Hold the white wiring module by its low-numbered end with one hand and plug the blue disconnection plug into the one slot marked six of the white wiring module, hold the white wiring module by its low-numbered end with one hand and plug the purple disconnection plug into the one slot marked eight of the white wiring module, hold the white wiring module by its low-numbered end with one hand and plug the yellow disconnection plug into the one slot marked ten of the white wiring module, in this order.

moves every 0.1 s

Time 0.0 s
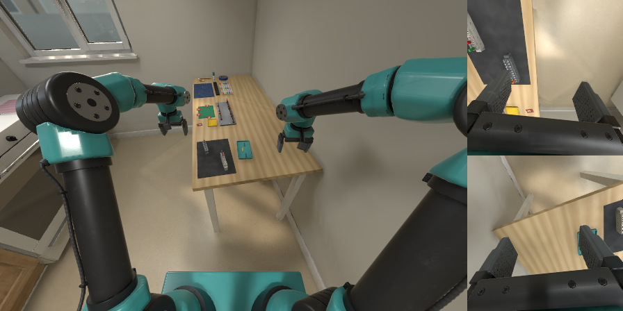C545 R562613371500600500400500499094 L430621410500600500400500499094

R500500500500500500492 L500500500500500500494
R498503503501504502500 L503502500
R494507507502510506489 L507505501499499500493
R487514515504521513500 L515511502497498499500
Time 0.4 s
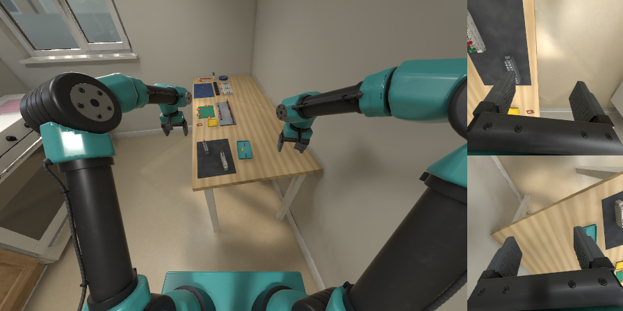C545 R561614373496600502400496506079 L431622410500600500400500499082

R479522523505535520492 L524518504496497499493
R476528529504543524500 L530521504495497499500
R475528531503545525492 L531522504495497499494
R476528531501546524500 L531522504495496499500
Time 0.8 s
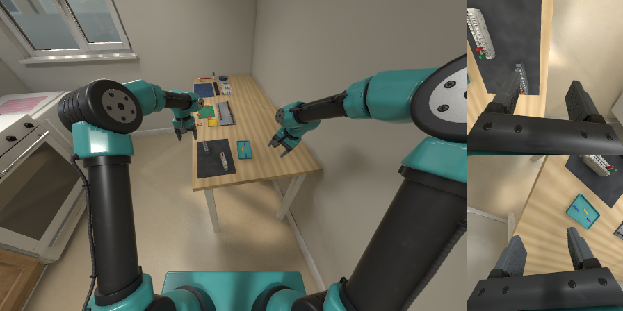C545 R550626386467592520433462564063 L444632412502600492400502493069

R476528531499546524492 L531522505495496499494
R477528531498546525500 L531522505495496499500
R478528532498546525493 L531523504495496499493
R479528532496545524500 L532523504496496499500
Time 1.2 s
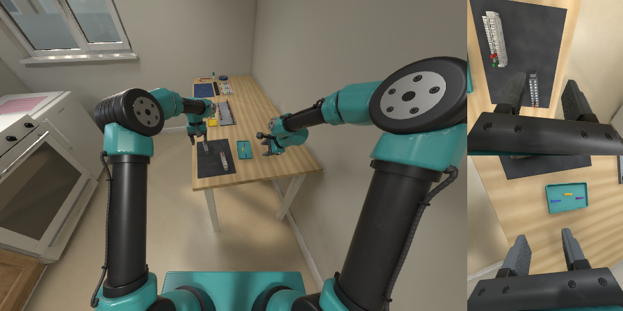C545 R540639399458580544504454588048 L458641414504599485401502487056

R478529531494544523492 L531522505496496500494
R479528529496542522500 L529521504496496500500
R482525527499540520500 L528519504497496500500
R483524527501539518500 L527519504497496500500
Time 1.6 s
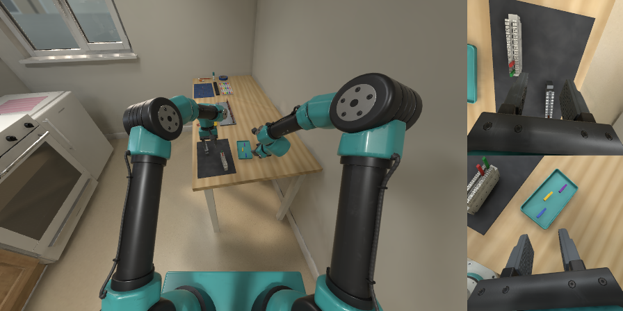C545 R532651411468570564567470568040 L471650416505598480402501481050

R482525529502541519500 L528521504497496500500
R482527528502541520500 L529521505497496500500
R484525525503538519500 L527519504498496500500
R487520521504531515500 L521516503498496500500
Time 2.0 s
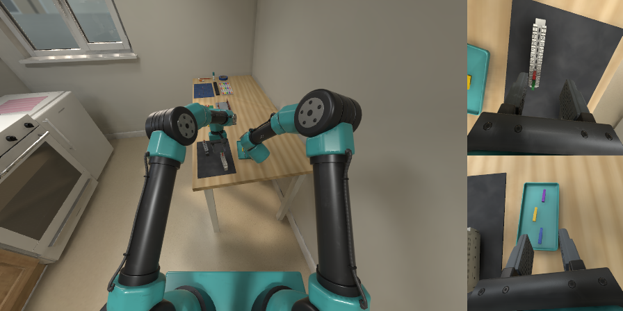C545 R524661423491562578598492518040 L482659418506597476403500475050

R491515515504522511500 L516511502
R494508508503513506500 L510506502
R497503503 L504503501500499499500
hold
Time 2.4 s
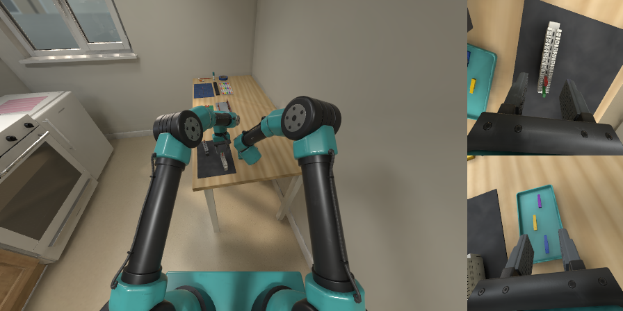C545 R522664426499559581600500501040 L486661418507597475404500473050

R500500501500500500500 L500499500500500500500
L500499500
R500500500
L499503501500500500493
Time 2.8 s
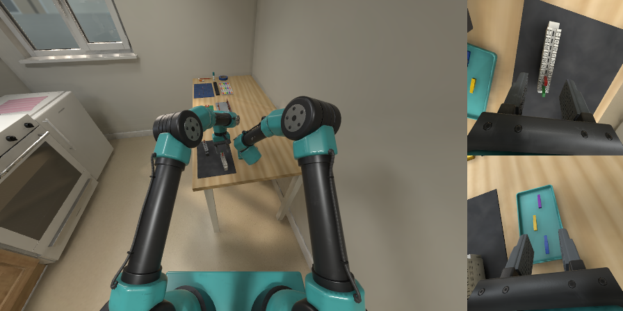C545 R522664426499559581600500501040 L486661418507597475404500473050

L498510503
L498517505500500500490
L498522504500499500500
L499523502500499500493
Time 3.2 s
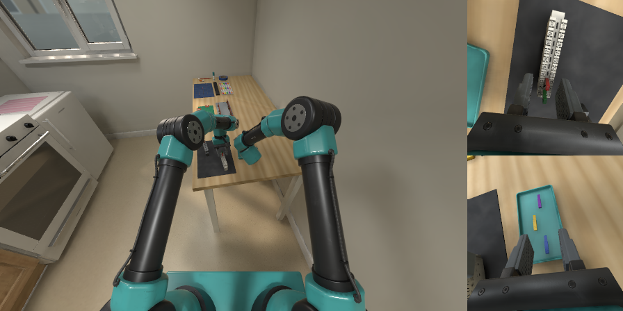C545 R522664426499559581600500501040 L485669420507597475404500472032

L499517501
L500510500
L500504500
L500501500
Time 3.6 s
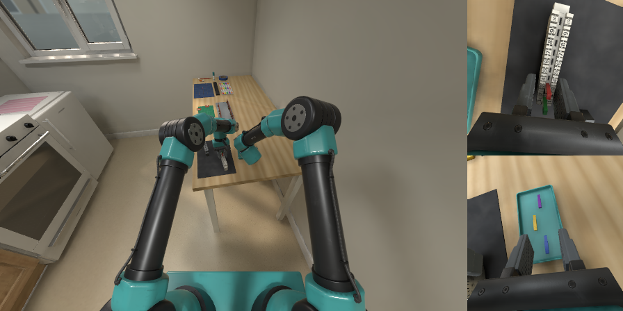C545 R522664426499559581600500501040 L485673420507597475404500472030

L500500500500500500470
hold
hold
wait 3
L500498500
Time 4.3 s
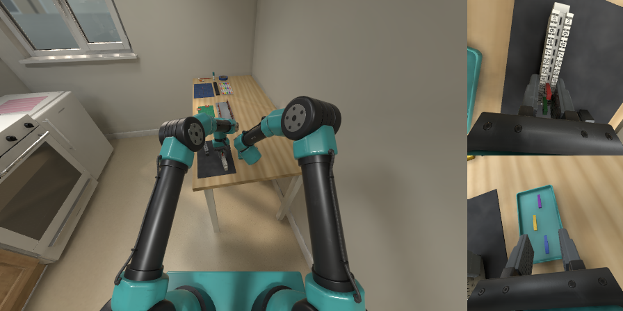C545 R522664426499559581600500501040 L485673420507597475404500472020

L500496500500499500500
L498495499500495500500
L496496498500490500500
L493498496500480500500
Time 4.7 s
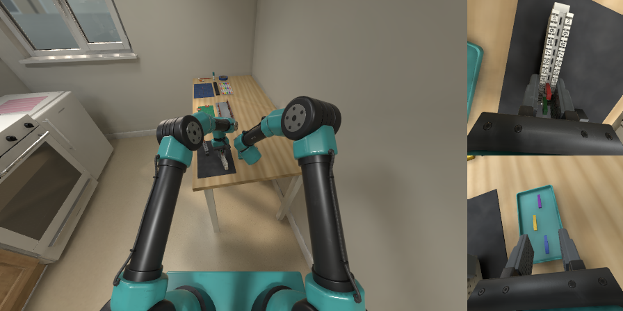C545 R522664426499559581600500501040 L484671420509597476406500465020

R500501500500500500488 L490499493500471500500
R499502501 L489498491500467500500
R499504501500500500476 L490499491500466500500
R499507502 L491500490500466500500
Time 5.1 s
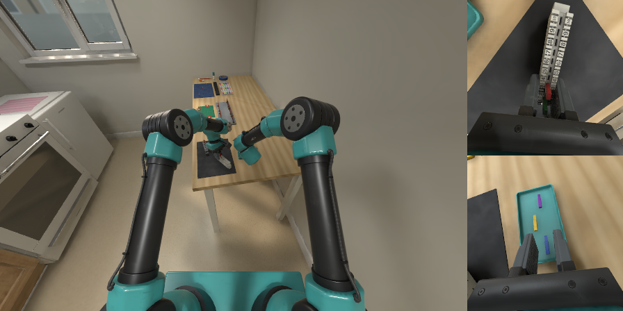C545 R522665426499559581600500501022 L480671416519597483433500426020

R498510503 L491500489500467500500
R498510503 L493499488500467500500
R498510502 L494500487500466499500
R499511501 L495501488500469499500
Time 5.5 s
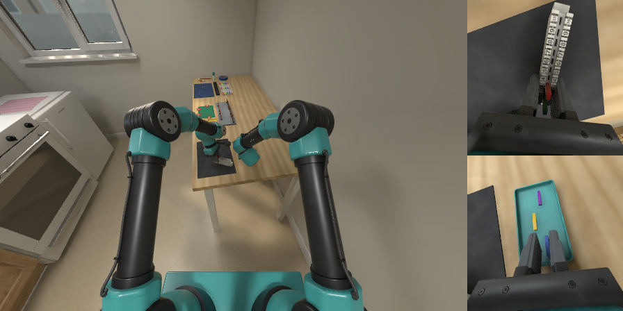C545 R521670427499559581600500501016 L477671411525597494477500403020

R499511501 L496502490500475500500
R500508501 L499502493500483500500
R500506500 L500502496500489500500
R500505500 L500503498
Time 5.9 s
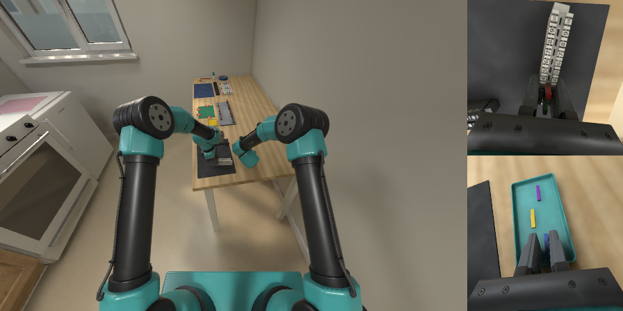C545 R521673428499559581600500501016 L476672408526597501506500400020

R500503500500500500484 L500503500500499500514
hold
L500501500
hold
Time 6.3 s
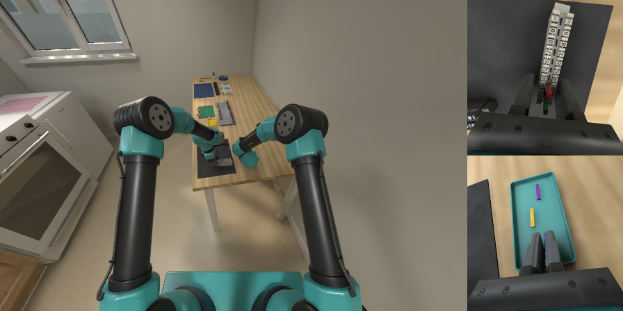C545 R521674428499559581600500501006 L476673408526597502507500400034

hold
hold
R500498500 L500500500500500497500
R500493500500498498500 L500500500500500492500
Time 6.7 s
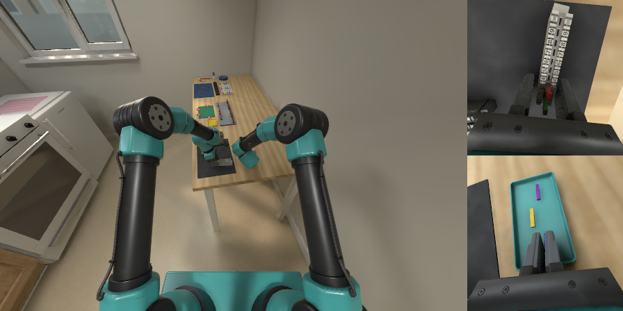C545 R521673428499559581600500501006 L476673408529596502507500400034

R500484500500493490500 L500499500501500484500
R500478499500488480500 L500498499501500477500
R499475499500484474500 L500498500502499473500
R499477499499481471500 L501497500502500470500
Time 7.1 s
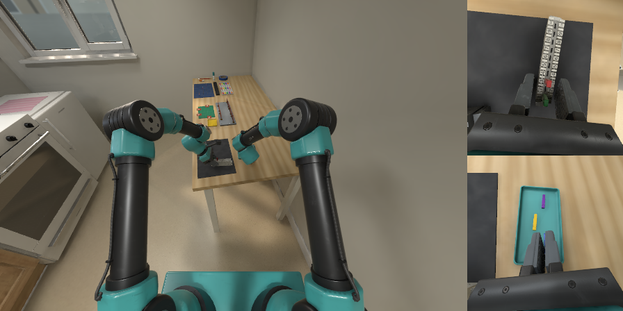C545 R521664427502558581593469520006 L476672408559580504507500400034

R496478498498479469500 L500496500502500468500
R491480495497478467500 L499495501502500467500
R487483491496476467500 L499494501502500468500
R484488489495474467500 L498495501502500470500
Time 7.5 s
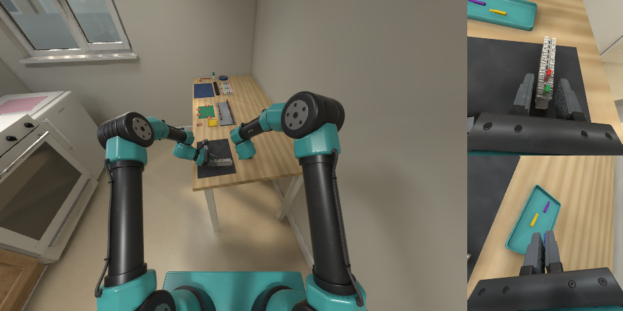C545 R518657425503560580562436545006 L476670408587550506507500400034

R481493487494473468500 L498496500501500477500
R480496486494473468500 L498497500501500485500
R480498486494472469500 L499498500501500491466
R479499486494471469500
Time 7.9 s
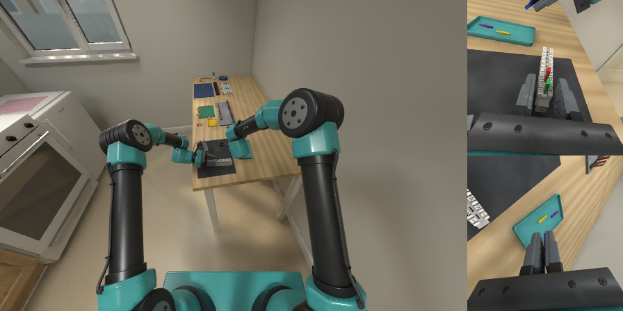C545 R508654418501566575496425566006 L476669408596526507507500400025

R479498486494470469500
R480498486494470471500
R479499486494469471500
R479500486494468471500
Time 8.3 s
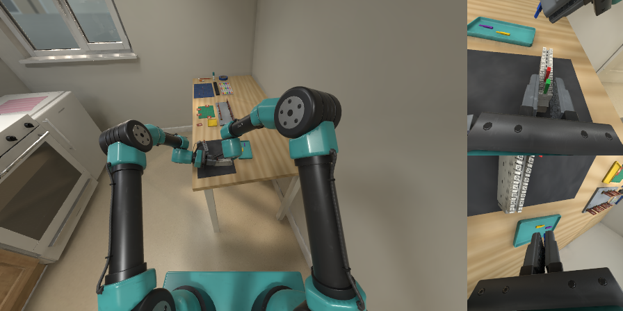C545 R499654412500572569437446556006 L476669408596526507507500400020

R479502487494468472500 L500501500
R479505488495467474500
R480508489495467475500
R482510491495469477500
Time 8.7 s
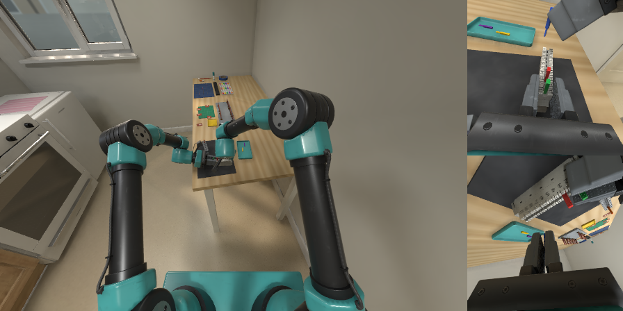C545 R490656407497578563404481519006 L476669408596526507507500400020

R484511493495473480500 L500502500
R490508496497481486500
R494505498498487492500
R497503499499493496500
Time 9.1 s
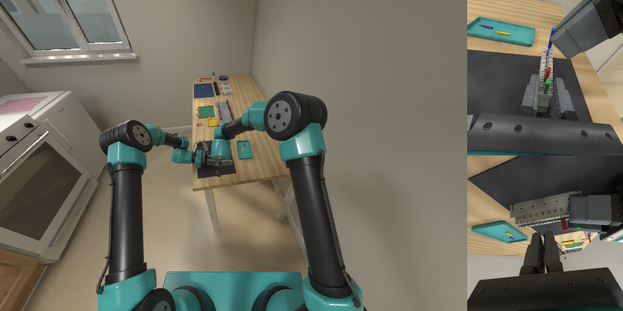C545 R486659405496581558400500493006 L476669408596526507507500400020

hold
hold
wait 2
R500505499
R500511498501500500500
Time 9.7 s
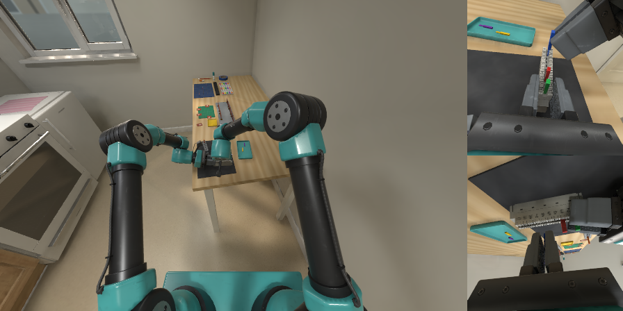C545 R486660405496581558400500493006 L476669408596526507507500400020

R500512498
R499510499
hold
R500502500
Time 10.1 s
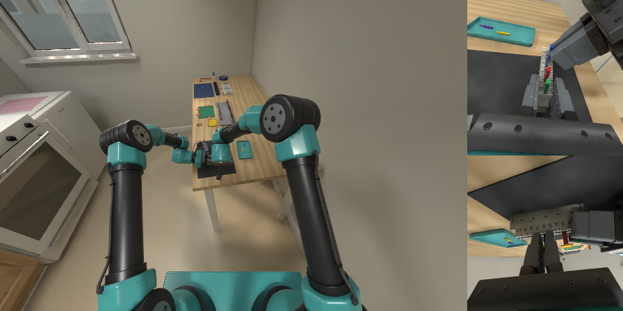C545 R486664404496581559400500493006 L476669408596526507507500400020

hold
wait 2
R500501500
R500503500
R500505500
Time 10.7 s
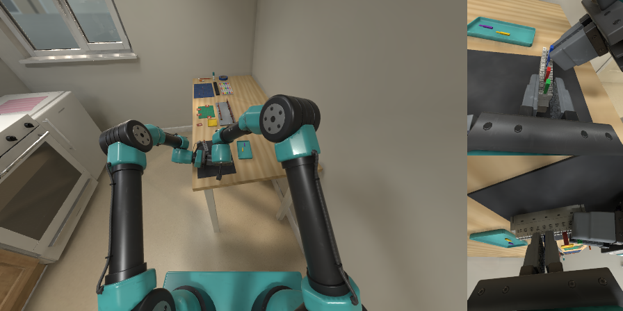C545 R486665404496581559400500493006 L476669408596526507507500400020

R500507501
R500508500
R500510500
R500511500
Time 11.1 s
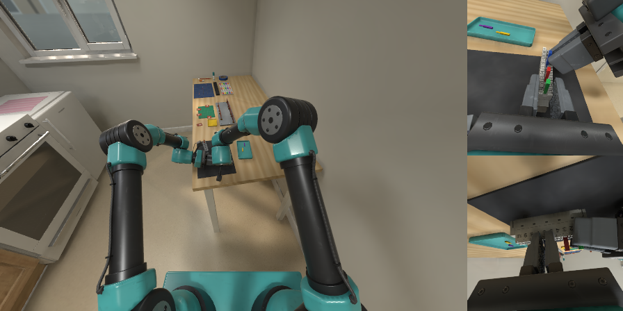C545 R486667404496580560400500493006 L476669408596526507507500400020

hold
hold
R500502500
R500498500
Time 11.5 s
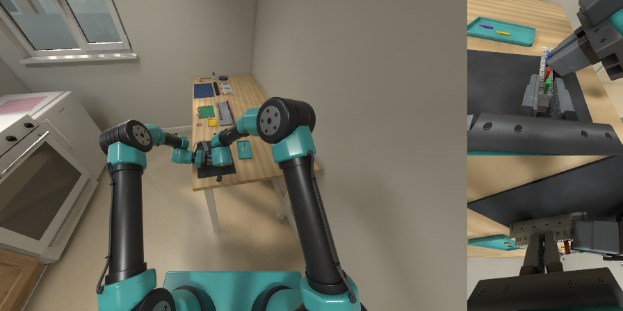C545 R486668404496580560400500493006 L476669408596526507507500400020

R500497500
hold
hold
R501499500
R501500500500500500510
